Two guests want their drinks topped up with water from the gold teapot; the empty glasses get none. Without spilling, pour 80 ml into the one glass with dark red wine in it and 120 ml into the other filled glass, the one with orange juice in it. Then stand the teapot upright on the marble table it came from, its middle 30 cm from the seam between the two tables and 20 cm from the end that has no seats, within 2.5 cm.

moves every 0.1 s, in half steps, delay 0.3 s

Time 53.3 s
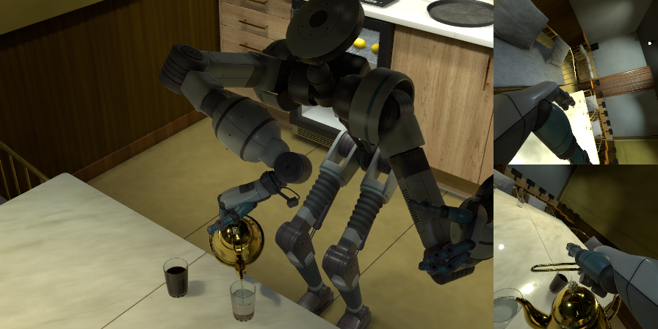C533 R482780597472596499404472494000t585618598i533558574m507555568e452698680 L591731533401488491496462592119t521513652i530370654m506370654e642828621

R502494500502500500500
hold
hold
R500494500502500498500
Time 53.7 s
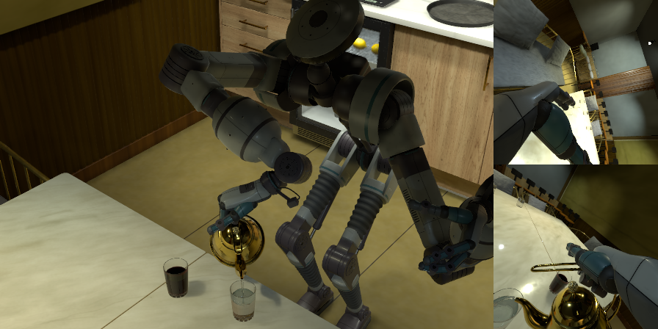C533 R482780597472596499404472494000t585618598i533558574m507555568e452698679 L591731533401488491496462592119t521513652i530370654m506370654e642828621

hold
hold
hold
hold
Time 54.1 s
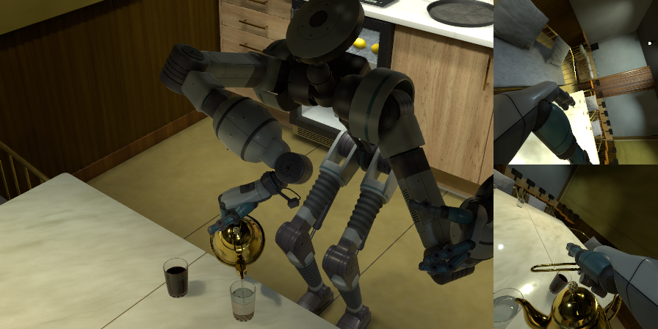C533 R483780597472596500404472494000t585618598i533558574m507555568e453698679 L591731533401488491496462592119t521513652i530370654m506370654e642828621

hold
R502494500502500500500
hold
hold
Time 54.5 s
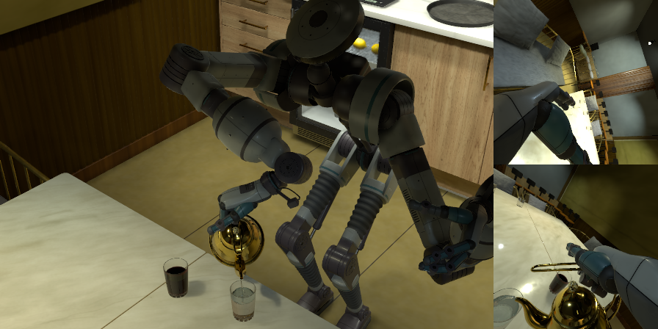C533 R482780597472596500404472494000t585618598i533558574m507555568e452698679 L591731533401488491496462592119t521513652i530370654m506370654e642828621

R500494500502500498500
hold
hold
hold
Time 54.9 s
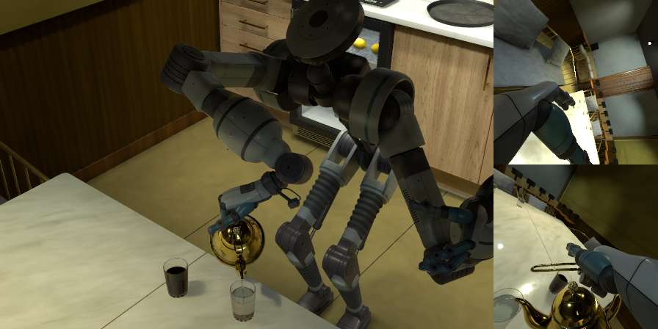C533 R483780596471596501404471494000t585618598i533558574m507555568e453698679 L591731533401488491496462592119t521513652i530370654m506370654e642828621

hold
hold
hold
hold
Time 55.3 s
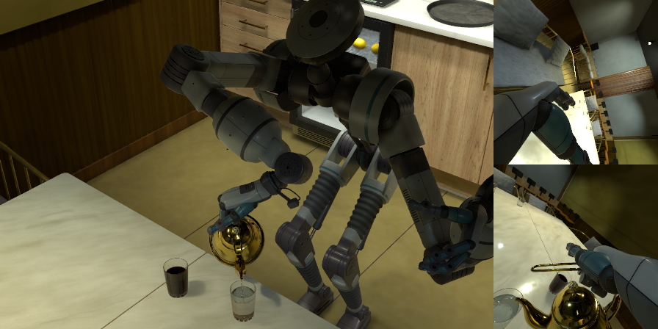C533 R483780596472596501404472493000t585618598i533558573m507555568e453698679 L591731533401488491496462592119t521513652i530370654m506370654e642828621

hold
hold
hold
R502494500502500500500
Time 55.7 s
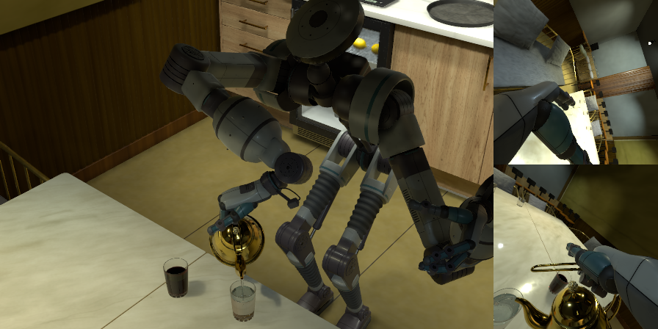C533 R483780596472596501404472493000t585618598i533558574m507555568e453698679 L591731533401488491496462592119t521513652i530370654m506370654e642828621

hold
hold
R500494502
R499496510492500497500
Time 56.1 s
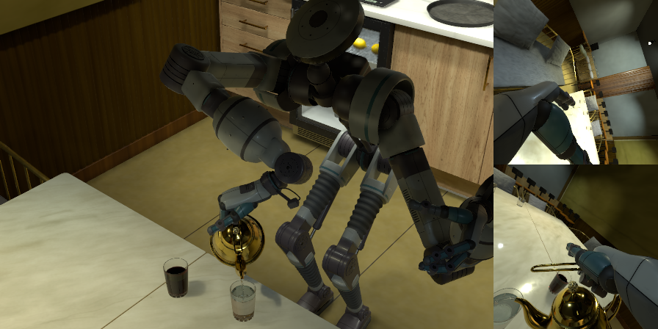C533 R483780596471596501404471493000t585618598i533558573m507555568e453698679 L591731533401488491496462592119t521513652i530370654m506370654e642828621

R499500516480500495500
R497502520472500494500
R497504522470500494500
R499504520472500496500
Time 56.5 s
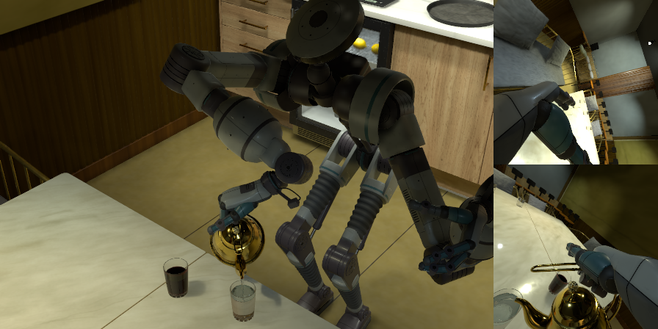C533 R482780597472596497404472495000t585618598i533558573m507555568e451698681 L591731533401488491496462592119t521513652i530370654m506370654e642828621

R499504516474500496500
R499502512478500497500e483504517
R499500510484502497500e489502511
R502498506492500497500e496500506
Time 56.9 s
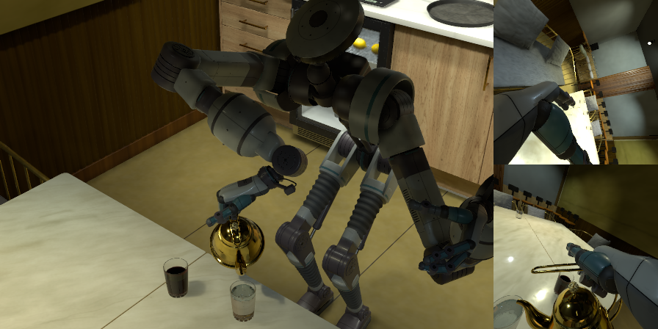C533 R482781600475594475403474500000t585618598i533558573m507555567e444700687 L591731533401488491496462592119t521513652i530370654m506370654e642828621

Re498498504
hold
hold
hold
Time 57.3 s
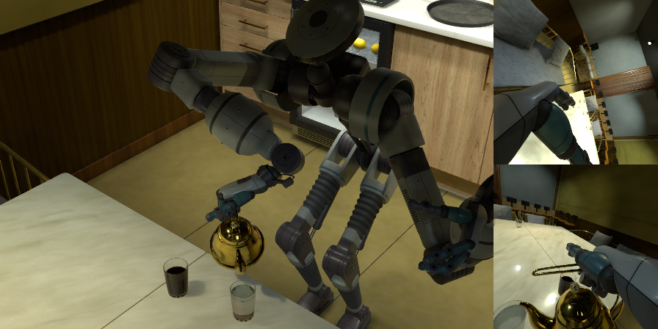C533 R482782601476591468403475503000t584618598i533558573m507555567e442700688 L591731533401488491496462592119t521513652i530370654m506370654e642828621

hold
hold
hold
hold
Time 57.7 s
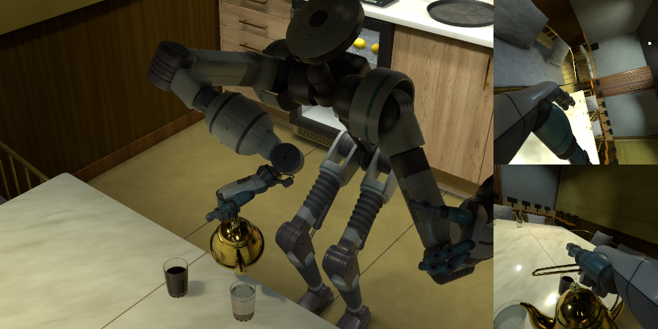C533 R482782601476592468403475502000t584617598i533558573m507555567e442700688 L591731533401488491496462592119t521513652i530370654m506370654e642828621

hold
hold
hold
hold
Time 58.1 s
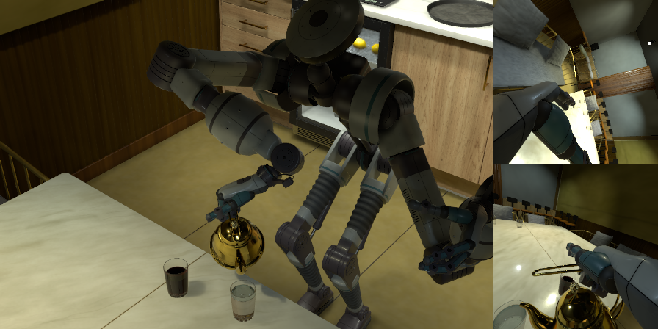C533 R482782601476592468403475502000t584617598i533558573m507555567e442700688 L591731533401488491496462592119t521513652i530370654m506370654e642828621

hold
hold
hold
hold
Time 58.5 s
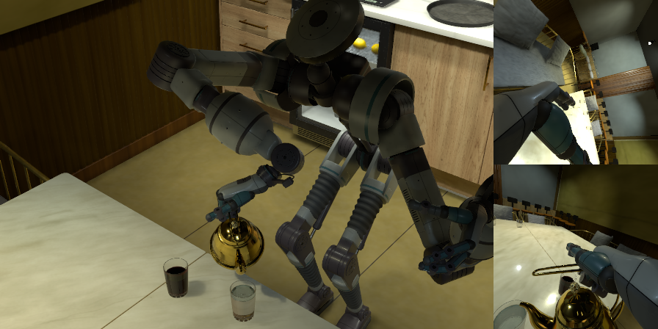C533 R482782601476592468403475502000t584617598i533558573m507555567e442700688 L591731533401488491496462592119t521513652i530370654m506370654e642828621

hold
hold
hold
hold
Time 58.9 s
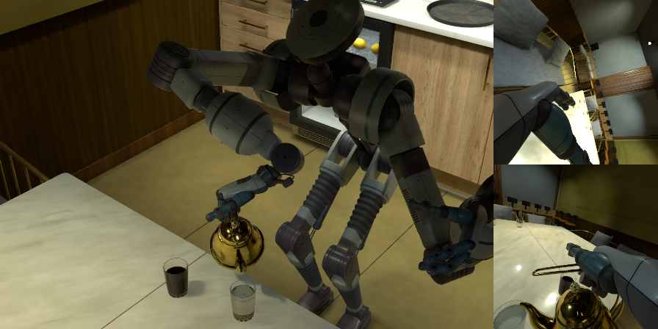C533 R482782601476592468403475502000t584617598i533558573m507555567e442700688 L591731533401488491496462592119t521513652i530370654m506370654e642828621

hold
hold
hold
hold
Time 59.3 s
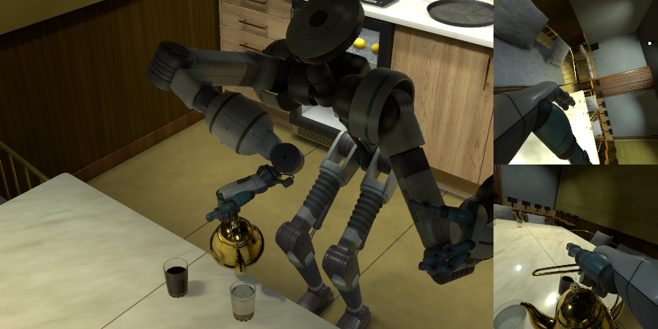C533 R482782601476592468403475502000t584617598i533558573m507555567e442700688 L591731533401488491496462592119t521513652i530370654m506370654e642828621

hold
hold
hold
R500494504498502500500
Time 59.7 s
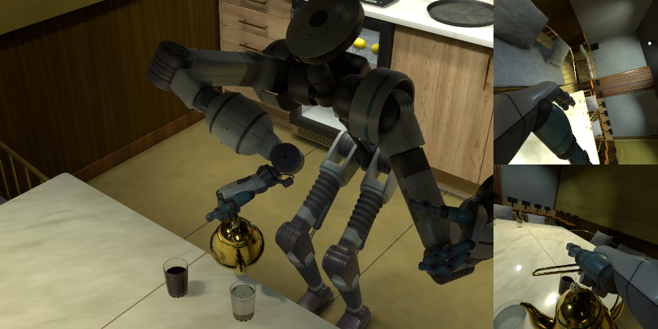C533 R482782601476592468403475502000t584617598i533558573m507555567e442700688 L591731533401488491496462592119t521513652i530370654m506370654e642828621

R500490506494502500500
R497488508492502497500
R497484512490502497500
R495482516488502497500
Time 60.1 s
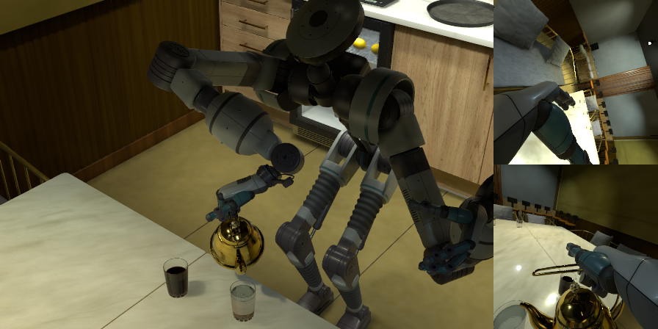C533 R482782601475591467403475504000t584618598i533558573m507555567e442700689 L591731533401488491496462592119t521513652i530370654m506370654e642828621

R497478518484502497500
R495478522482504495500
R490476523480504497500
R482478525480504497500
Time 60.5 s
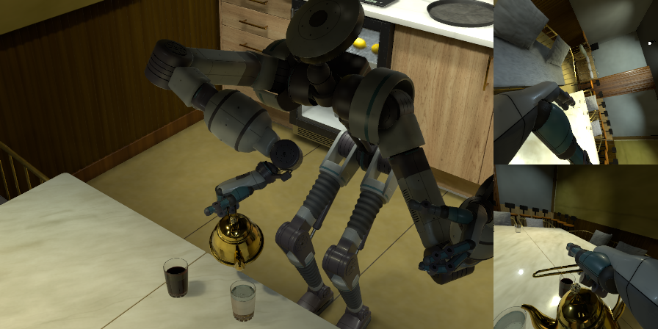C533 R481779603476588460403477507000t584617599i533558573m507555567e439699692 L591731533401488491496462592119t521513652i530370654m506370654e642828621

R472480526482506497500i500501497
R460482529486508499500
R448484531488508499500
R438488534490508501500
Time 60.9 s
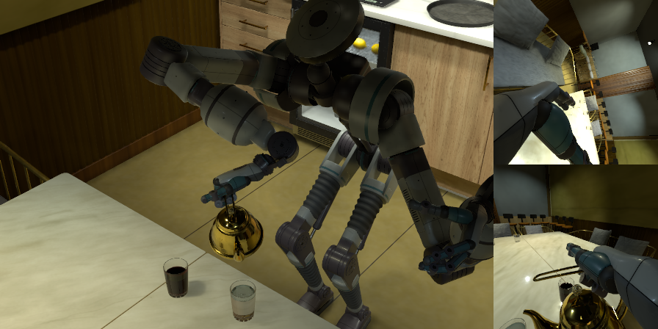C533 R478775607477582448403480512000t584617599i533558573m507555567e434699699 L591731533401488491496462592119t521513652i530370654m506370654e642828621

R427492535490508501500e466502560
R419494535492508501500i501501497e465500566
R411496536494510502500e465502570
R407496538496510502500e465506574
